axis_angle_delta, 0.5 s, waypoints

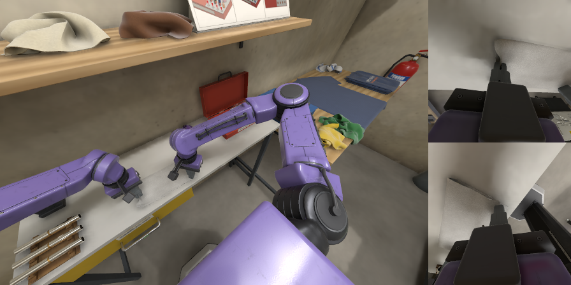R 410 -162 16, 0 0 -100, -79 -62 0, 0. L 470 46 17, -1 -9 -100, -5 -99 9, 2. Base. Head -38 48. Camera 112 -48 557, 53 -41 -74, -62 -79 0

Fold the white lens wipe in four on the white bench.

right position: 0.0 0.0 0.0
left position: -0.1 -1.5 4.1; rotation: 0.03 -0.08 1.00 0.5; gripper: 0.0
base: 0.0 0.0 0.0
